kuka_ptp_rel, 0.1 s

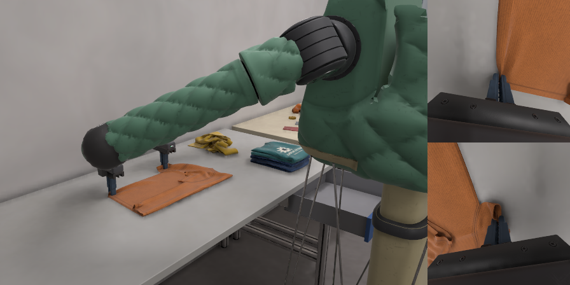R joints 75 17 -107 65 85 -65 -35, 902 -42 817, 0 0 -100, 100 -7 0, 4. L joints 58 38 -78 78 67 -76 -54, 859 273 815, 0 0 -100, -100 6 0, 4. Torso joints 840. Base. Camera -353 1113 1473, 61 -73 -31, -77 -64 0

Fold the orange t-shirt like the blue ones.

R: PTP_REL {A1 0.75, A2 0.92, A3 0.03, A4 2.27, A5 -1.06, A6 0.04, A7 1.66}
R: GRIP(3.7)
L: PTP_REL {A1 -0.04, A2 0.55, A3 0.18, A4 1.03, A5 -0.31, A6 0.31, A7 0.45}
L: GRIP(3.9)
